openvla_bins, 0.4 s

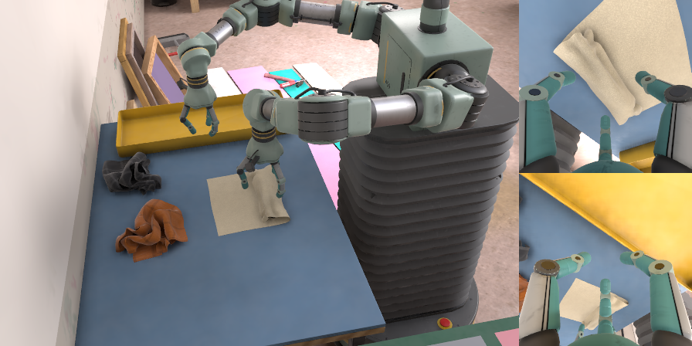R -166 -136 1582, 6 78 62, 97 -19 16, 50, tips 0 -33 146, 28 17 147, -28 16 147. L 19 24 1407, 5 78 62, -99 10 -5, 97, tips 0 56 147, 49 -28 146, -49 -29 147. Base. Camera 961, -5 -78 -62

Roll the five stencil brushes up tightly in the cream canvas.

141 155 105 128 99 106 89 128 128 128 128 128 128 128 128 128 102 149 99 129 150 146 175 128 128 128 128 128 128 128 128 128 128 128 128
